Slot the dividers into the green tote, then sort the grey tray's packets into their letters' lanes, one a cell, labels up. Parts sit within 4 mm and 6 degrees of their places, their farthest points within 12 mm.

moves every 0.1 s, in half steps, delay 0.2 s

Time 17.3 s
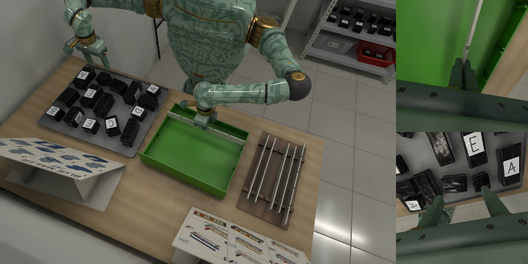C560 R401676426500600500407500537070e380641492 L514704368503600498541500591003e583634367

L503520501503500501500
L503522501
L503526501500500500500
L503528501500500500500
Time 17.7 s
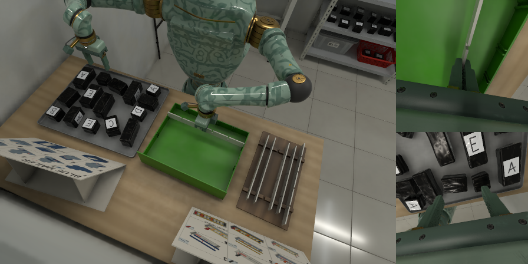C560 R401676426500600500407500537070e380641492 L514708368501600500541500591003e584636367

L503528501500500500500
L503526501
L503520501
L503518501
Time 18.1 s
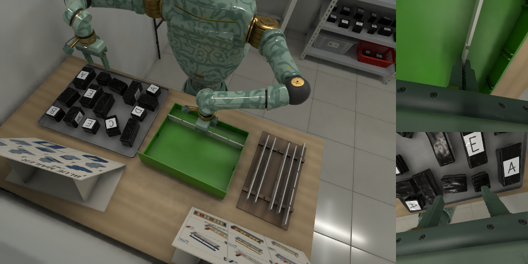C560 R401676427501600500407500537070e380641492 L514712368501600500541500591003e584639367

L503520501
hold
hold
L503512501503500501517
L503506501
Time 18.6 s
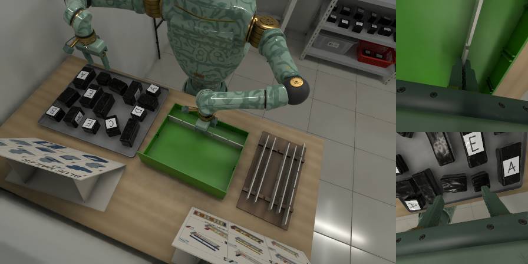C560 R401676427501600500407500537070e380641492 L514712368501600499541500591003e584639367

L503504501
L501492502
L501482502
L502470499
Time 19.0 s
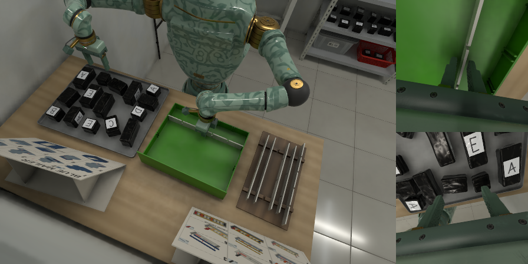C560 R401676427500600500407500537070e380641492 L514713368501600500541499591020e584639367

L507452496
L520440489500498500500
L547454471500488500500
L575480453500476500500
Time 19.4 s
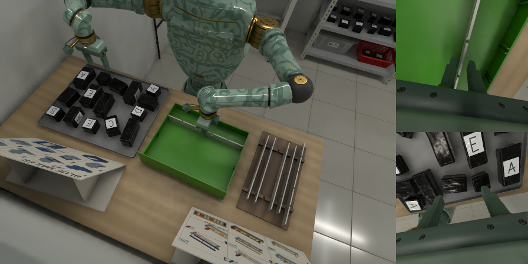C560 R401676426501600500407500537070e380641492 L516704367500600500541500591020e587634368

L589494446500464500500
L591496446499454498500
L589496446499448498500
L589496446499444498500
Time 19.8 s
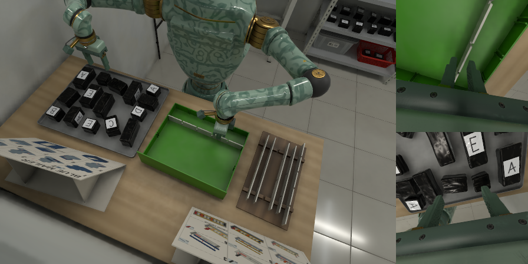C560 R401676426501600500407500537070e380641492 L536701355500600500513500599020e603634373

L589496446499444498500
L589494446499446498500
L589494444497446499500
L589496444497446499500
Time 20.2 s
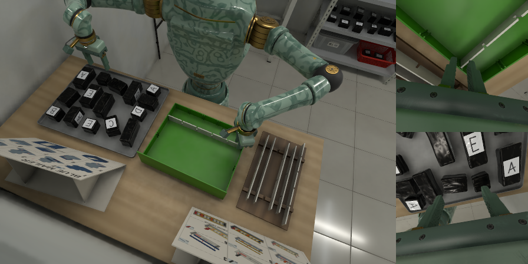C560 R401676426501600500407500537070e380641492 L554700343500600501473500596020e614635379

L589496446499446498500
L589496446500446500500e520500516
L589494446498446501500e518498515
L589494446497446499500
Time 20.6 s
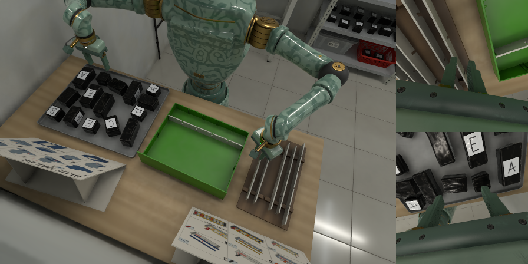C560 R401676426501600500407500537070e380641492 L573699331500600501437499578020e621636384

L589494446499448498500
L587496445499452498500
L580496449499462498500
L571496455497474499500
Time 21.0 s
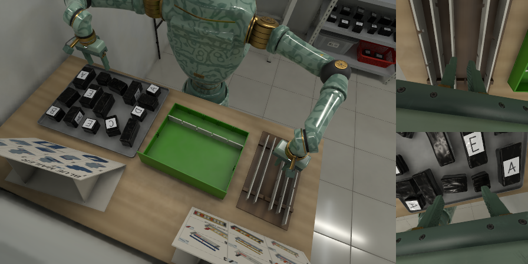C560 R401676426500600500407500537070e380641492 L592698320500600501413499550020e622637385

L552496467497488499500
L531498481499496498500
L512498492
L503498497
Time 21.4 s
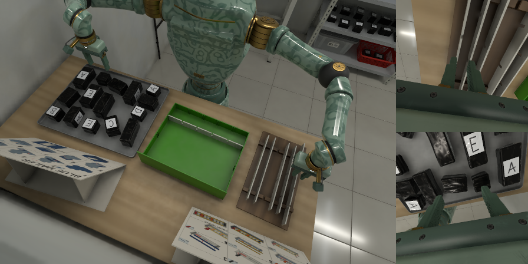C560 R401676426500600500407500537070e380641492 L601698314500600500409500542020e620637384

hold
hold
L498512501
L499526498
L499546498500498500500
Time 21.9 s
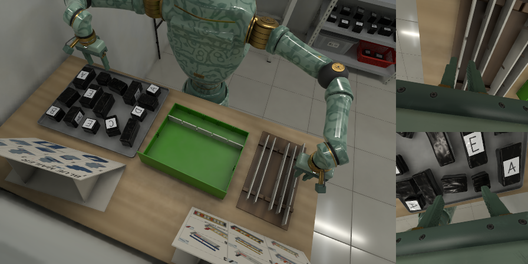C560 R401676426500600500407500537070e380641492 L602699313500600500409500542020e620637383

L500556500
L501550502
L501534502498500501480
L500516500
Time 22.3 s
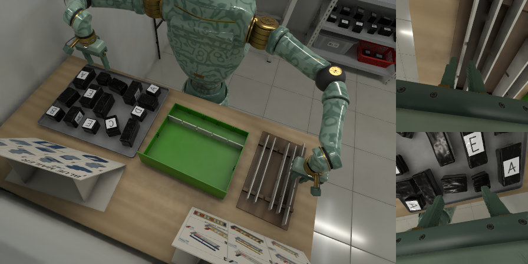C560 R401676426500600500407500537070e380641492 L602708313500600501409500541020e619641382

L500502500
hold
L500496500
L501484502
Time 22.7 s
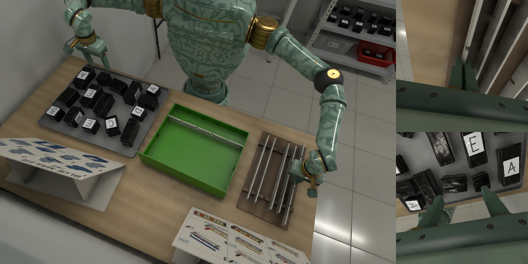C560 R401676426500600500407500537070e380641492 L602711313500600500409500541003e619642382

L501468502
L500442500
L494424502500504500500
L466436512502522499500
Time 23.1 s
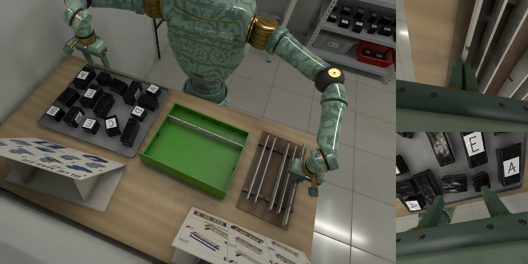C560 R401676426500600500407500537070e380641492 L602705313500600500409500541003e620640383

L434462523501540497500
L409484531501554497500e492482496
L400494534501562497500
L395498534502566499500
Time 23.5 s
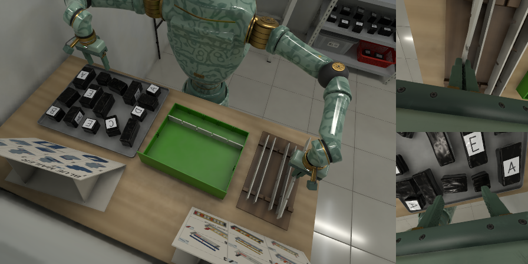C560 R401676426500600500407500537070e380641492 L592695316502600499419502559003e619635383

L393500534502566499500
L393498534502564499500
L396498536501564497500
L396498536501564497500
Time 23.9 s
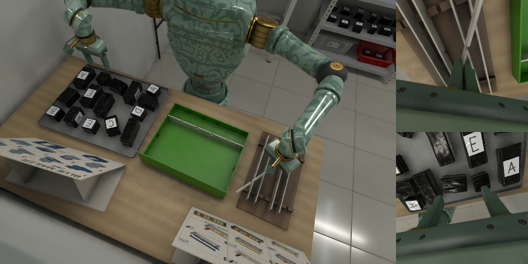C560 R401676426500600500407500537070e380641492 L567695324503600499460502592003e613633379

L396498536501566497500
L395498534504564499500
L395498534504562499500
L396498536502556499500
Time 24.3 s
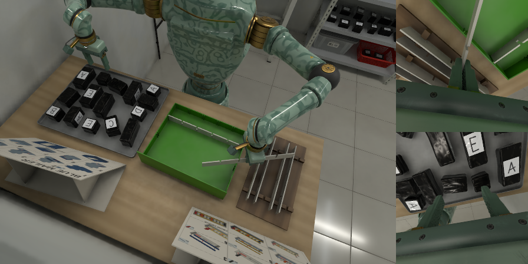C560 R401676426500600500407500537070e380641492 L545695331505600498507501600003e602631373

L396498536501546497500
L396498536502530499500
L397498533500516500500
L403500531
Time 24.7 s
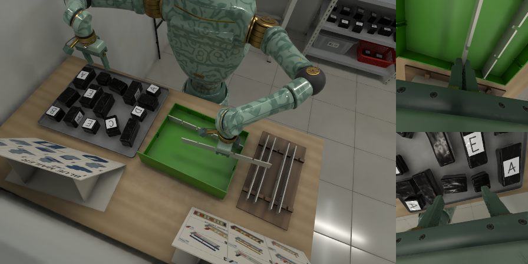C560 R401676426500600500407500537070e380641492 L523695339506600498540499592003e586629368

L415504529
L442512522
L468516511
L489510504
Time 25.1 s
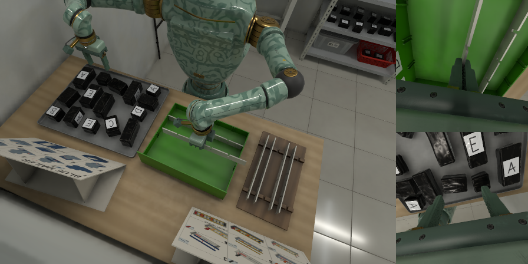C560 R401676426500600500407500537070e380641492 L506696344507600497542500591003e571630366

hold
L501498502
hold
L500500500
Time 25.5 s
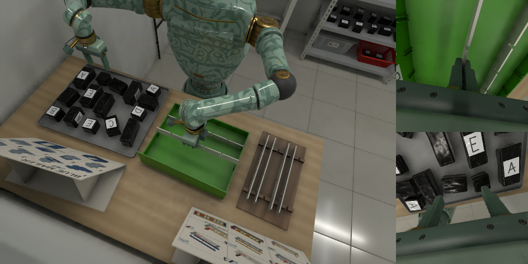C560 R401676426500600500407500537070e380641492 L504698345506600497542500591003e570631366

L499506503
L497510503
L497514503
L499514503
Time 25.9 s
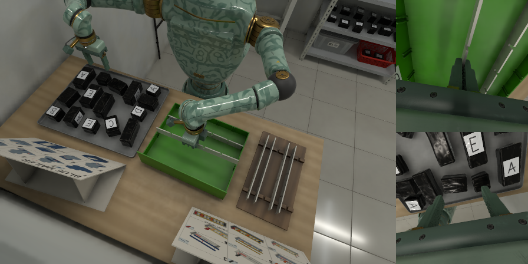C560 R401676426501600500407500537070e380641492 L503699345506600497542500591003e569632366

L501514502501498502500
L501512502
L499510503
L496510501
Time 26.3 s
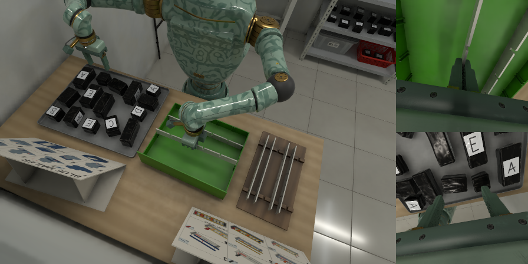C560 R401676426500600500407500537070e380641492 L503702346504600498541500591003e570634366

L498512501500502500500
L499512503501502502500
L499514503501500502500
L499516503501500502500
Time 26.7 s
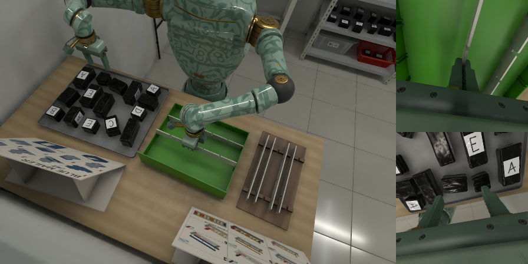C560 R401676426500600500407500537070e380641492 L503704346502600499542500591003e570636366

L501520502501500502500
L501524502501500502500
L501528502
L501528502500500500500
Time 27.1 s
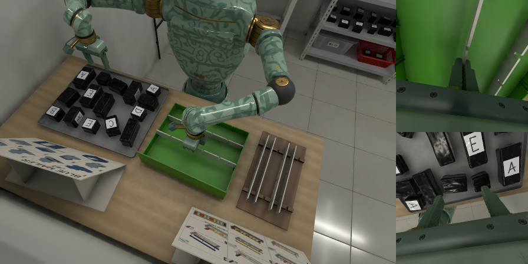C560 R401676426500600500407500537070e380641492 L503708345500600500541500591003e571639366

L501528502
L501526502
L501522502
L501518502
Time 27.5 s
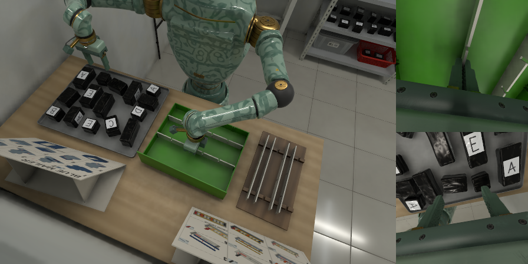C560 R401676427500600500407500537070e380641492 L503712345501600499541501591003e571641365

L501518502
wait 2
L501512502503500501517
L501506502
L500496500
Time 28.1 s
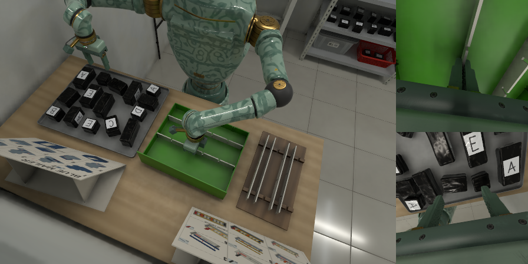C560 R401676427501600500407500537070e380641492 L503713346501600499541500591019e571642365

L501488502
L501482502
L503474501
L510454499500494500500
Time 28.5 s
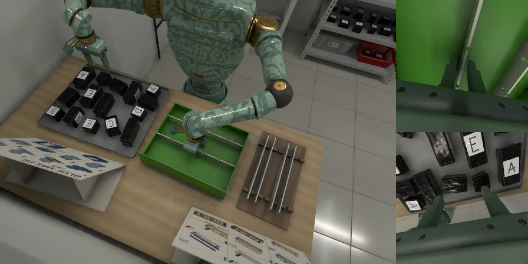C560 R401676427500600500407500537070e380641492 L503712346500600500541500591020e571641365

L524440496500484500500
L554452492500464500500
L585476490500444500500
L601490487500434500500
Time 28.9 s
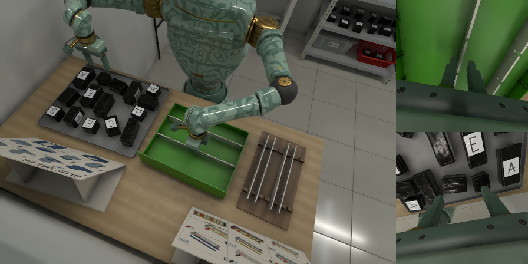C560 R401676427501600500407500537070e380641492 L507702345500600500534500594020e577635366

L603492486500432500500
L601494487500432500500
L600494485500432500500
L602494484501432497500
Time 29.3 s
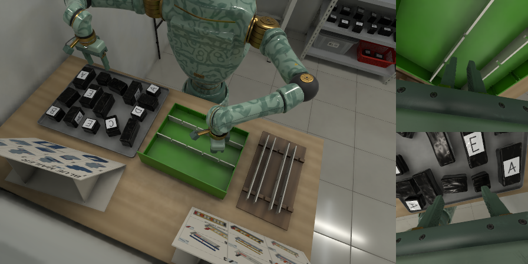C560 R401676426501600500407500537070e380641492 L530700341500600500480500598020e597636370

L603492486501432497500
L601492487499434498500
L601494487499434498500
L593494487500438500500
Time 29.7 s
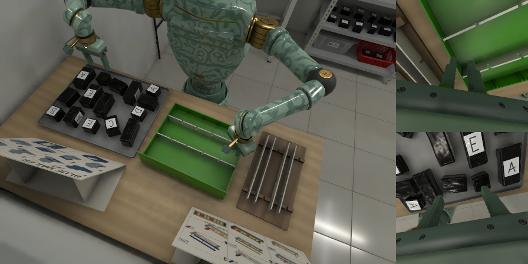C560 R401676426501600500407500537070e380641492 L549699338500600500441500580020e612637378

L581494489500446500500
L558496491499462498500
L536498494499476498500
L516498499
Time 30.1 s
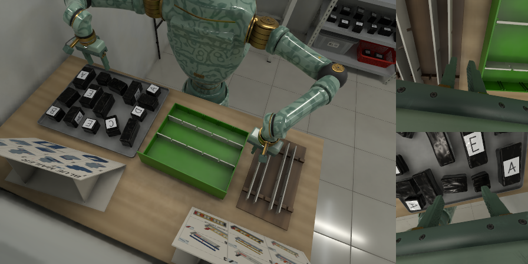C560 R401676427501600500407500537070e380641492 L568698335500600500412500547020e622638385

hold
L501500502500500500500
hold
hold
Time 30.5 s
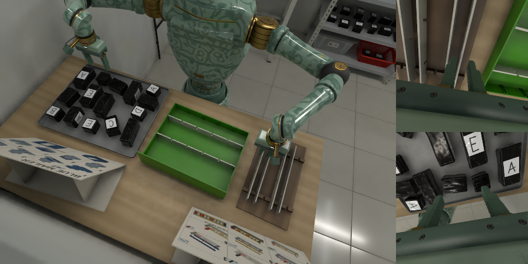C560 R401676426500600500407500537070e380641492 L571698335500600500409500542020e623638386

L501510502
L501526504
L501546504500498500500e497508497
L501558504
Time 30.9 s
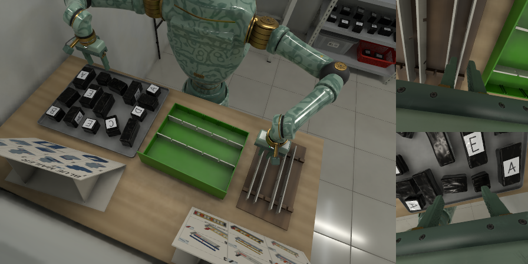C560 R401676426500600500407500537070e380641492 L571699335500600500409500542020e623639386

L501552504
L501536502500500500480
L500516500
hold
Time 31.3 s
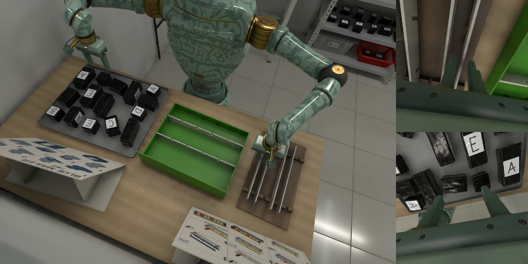C560 R401676426500600500407500537070e380641492 L571711336500600500409500541009e622642385

hold
L501498502
L501488502
L500470500
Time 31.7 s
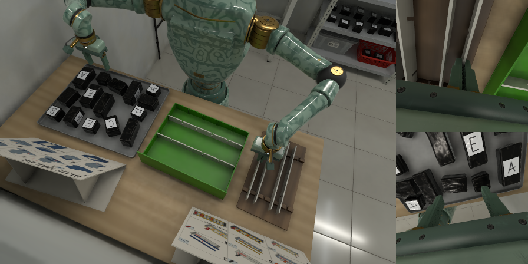C560 R401676426500600500407500537070e380641492 L571711336500600500409500541003e622642385

L500442500
L492424503
L461436515
L426464530
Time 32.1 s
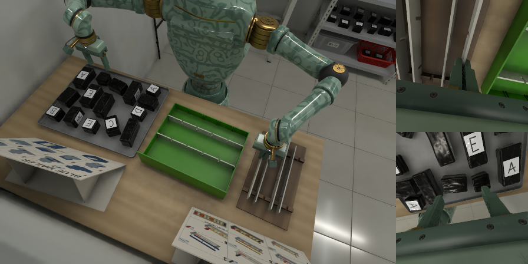C560 R401676426500600500407500537070e380641492 L570700336500600500409500541003e623639386

L405486539
L400496541
L398500543
L398502543e438496462
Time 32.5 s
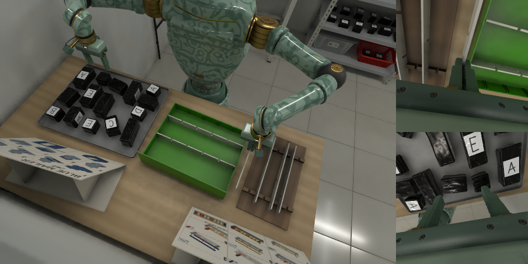C560 R401676426500600500407500537070e380641492 L550696344501600500409501541003e615637379

L397502544498502501500e430494463
L398500541
L398498541
L398502543
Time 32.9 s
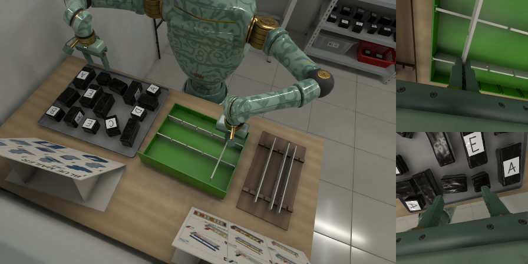C560 R401676426500600500407500537070e380641492 L528696353501600500409501542003e600636372

L398502541
L398500541
L398500541
L400502541
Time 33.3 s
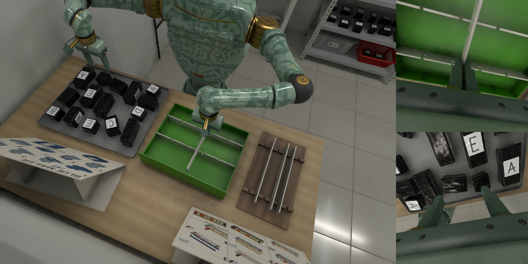C560 R401676426500600500407500537070e380641492 L506697362501600500409501542003e581637366

L405504539
L417508535
L443512524
L470516512
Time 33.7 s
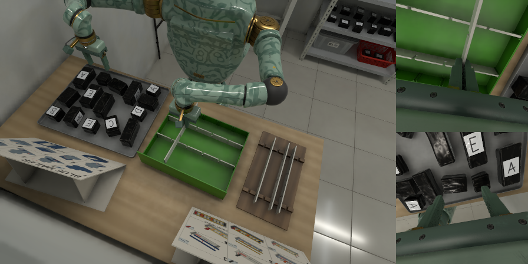C560 R401676426500600500407500537070e380641492 L488698370501600500409501542003e561639366

L489510506
hold
hold
hold
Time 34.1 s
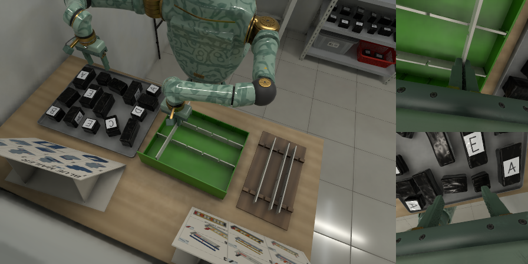C560 R401676426500600500407500537070e380641492 L485700371501600500409501542003e557640367

L502500499
hold
L502498499
L502498499
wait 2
L500502494501500502500
L498504488
L495508487
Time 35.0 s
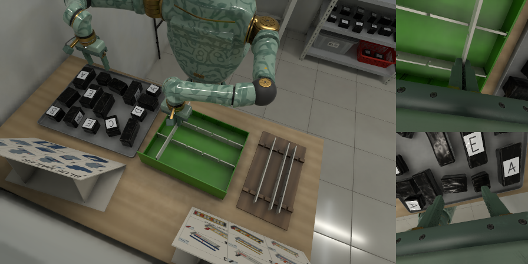C560 R401676427501600500407500537070e380641492 L485700370500600500409500542003e557641366

L495510491
L499514496
L500516500499500503500
L501520502
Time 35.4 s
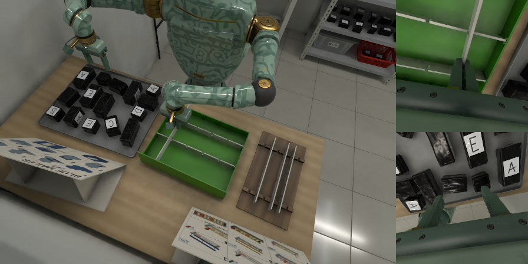C560 R401676427501600500407500537070e380641492 L484703368500600501409500542003e557642367

L503526501
L503532501
L503534501
L503532501
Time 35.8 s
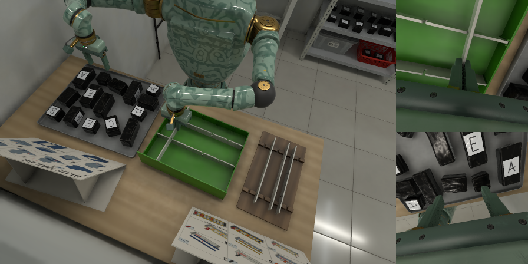C560 R401676427500600500407500537070e380641492 L484706368498600499409499542003e558645367

L503530501
L503526501
L503522501
L503518501
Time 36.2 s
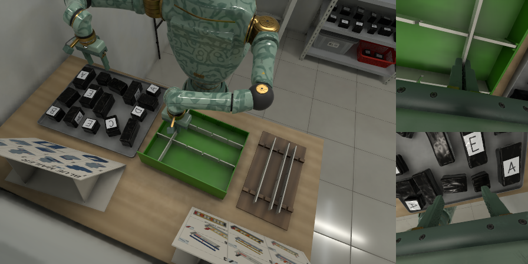C560 R401676427500600500407500537070e380641492 L484712368499600501409499542003e557648367

hold
hold
L503512501499500498517
L503506501
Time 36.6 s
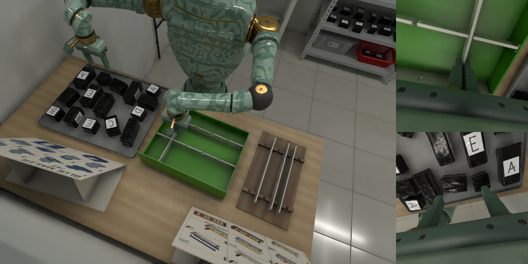C560 R401676427500600500407500537070e380641492 L484712368499600500409499542003e557648367

L500496500
L500488500
L501482502
L502474499
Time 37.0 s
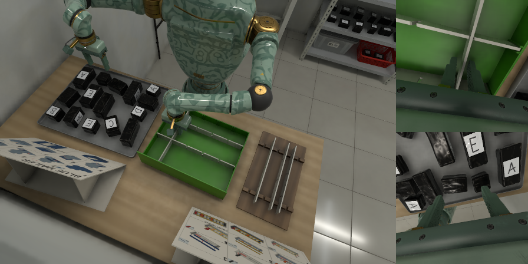C560 R401676427500600500407500537070e380641492 L484712368500600500409500542020e557648367

L511454496
L527440491
L556454479
L583480470
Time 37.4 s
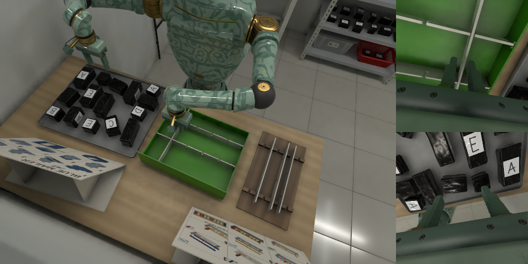C560 R401676426501600500407500537070e380641492 L487704367499600500409500542020e560642366

L597494463
L600496464
L600496464
L599496462
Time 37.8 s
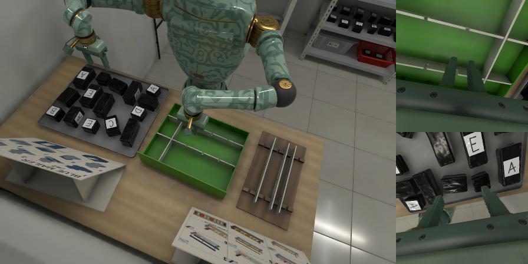C560 R401676426501600500407500537070e380641492 L508701359499600500409499542020e578640366

L599496462
L598496465
L598496465
L597494463
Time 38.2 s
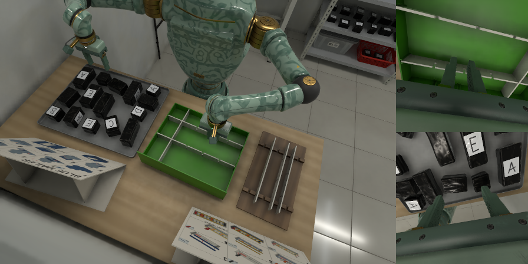C560 R401676426501600500407500537070e380641492 L529700351499600500409499542020e597639370

L599496462501500497500
L599496462
L599496462
L598496465
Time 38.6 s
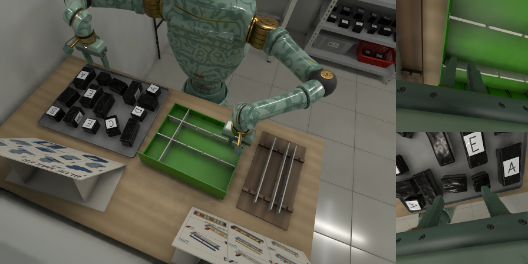C560 R401676426501600500407500537070e380641492 L550699343500600500409499542020e611638377

L598496465
L597496463
L599496462
L597496463
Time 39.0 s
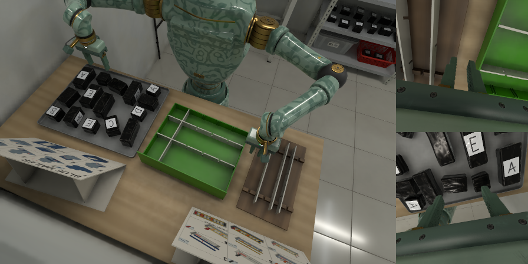C560 R401676426501600500407500537070e380641492 L570699335500600500409499542020e621638385

L590496467
L579496471
L558496478499500498500
L535498486
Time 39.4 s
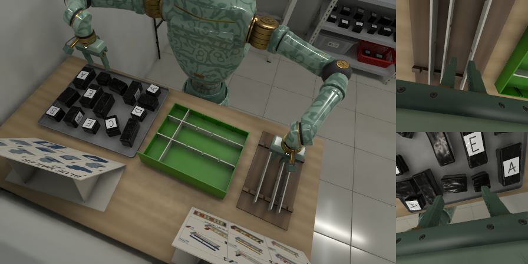C560 R401676426501600500407500537070e380641492 L588698328500600500409500542020e626639389

L517498494
hold
hold
hold
